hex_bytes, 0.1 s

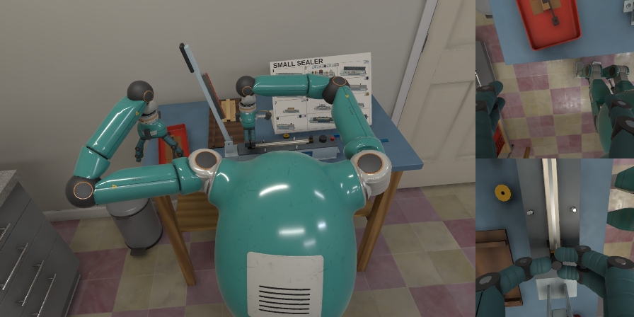R -11 742 929, 0 100 -5, 4 -5 -100, 4, tips 0 -12 129, 12 8 130, -12 10 130. L -306 652 775, 0 100 0, 99 0 -10, 126, tips 0 75 145, 12 -74 147, -12 -74 147. Base. Camera 826, -5 66 75, 100 8 0

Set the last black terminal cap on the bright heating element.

800800800800800800FFF800800800800800800800800800800800800800800800000800800800800800800800800800800800800
